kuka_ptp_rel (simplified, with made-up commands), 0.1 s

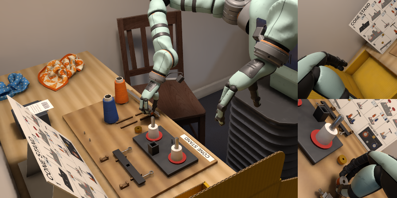R joints 89 73 -108 123 45 -52 102, 470 -216 60, 0 0 -100, 98 22 0, 14, tips 12 25 105, 20 51 105, 6 53 105. L joints 89 84 -51 113 113 -101 83, 499 268 360, 0 0 -100, -100 0 0, 81, tips 13 10 103, 18 -89 104, 3 -90 105. Torso joints 239. Base. Camera 892 671 747, -36 -76 -54, -88 46 -6

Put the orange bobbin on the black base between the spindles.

R: PTP_REL {A1 1.10, A2 -3.36, A3 0.14, A4 1.03, A5 1.36, A6 -3.96, A7 3.85}
R: GRIP(0.5)
R: SET_middle({middle_x -0.9, middle_y -1.3, middle_z -0.6})
L: PTP_REL {A1 -0.05, A2 -0.01, A3 -0.01, A4 0.02, A5 -0.05, A6 0.04, A7 0.00}
